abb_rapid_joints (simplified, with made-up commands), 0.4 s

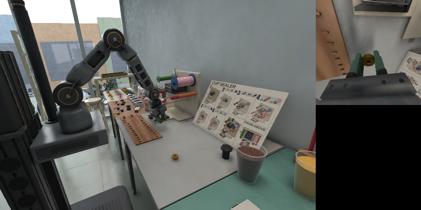R joints -2 40 114 0 10 -98, 521 19 62, 28 1 -96, 94 18 27, 29. Torso joints 510. Base. Camera 151 -766 452, 39 87 -32, 90 -43 -7
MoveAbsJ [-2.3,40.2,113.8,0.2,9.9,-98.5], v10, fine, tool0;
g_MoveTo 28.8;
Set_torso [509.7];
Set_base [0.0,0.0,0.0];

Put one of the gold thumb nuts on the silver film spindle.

MoveAbsJ [-1.7,37.4,120.8,1.4,-8.4,-110.1], v80, fine, tool0;
g_MoveTo 18.8;
